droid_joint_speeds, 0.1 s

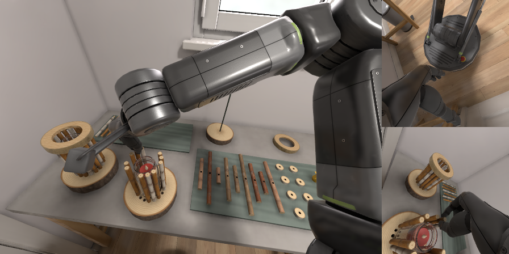R joints 145 24 -112 123 83 -58 69, 430 -12 980, 12 -13 -98, 85 52 3, 1, tips 15 35 124, 16 57 125, 7 45 62, -10 43 56, -22 41 51. L joints 12 62 -43 138 51 -85 -54, 220 263 639, 16 45 -88, 38 79 48, 96, tips 15 12 123, 21 -106 124, 4 -106 125, -13 -107 122, -28 -104 102. Torso joints 181. Base. Head -24 32. Camera 158 -35 1271, 67 -35 -65, -40 -91 7

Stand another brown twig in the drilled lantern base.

[-0.03, -0.01, -0.02, 0.01, -0.05, 0.01, 0.04, 1.00, 0.000, 0.000, 0.000, 0.000, 0.000, 0.000, 0.000, 0.000, 0.000, 0.000, 0.000, 0.000, 0.000, 0.000, 0.000, 0.00, 0.00, 0.00, 0.00, 0.00, 0.00, 0.00, 0.00, 0.000, 0.000, 0.000, 0.000, 0.000, 0.000, 0.000, 0.000, 0.000, 0.000, 0.000, 0.000, 0.000, 0.000, 0.000, 0.000, 0.000, 0.000, 0.00, 0.00, 0.00]
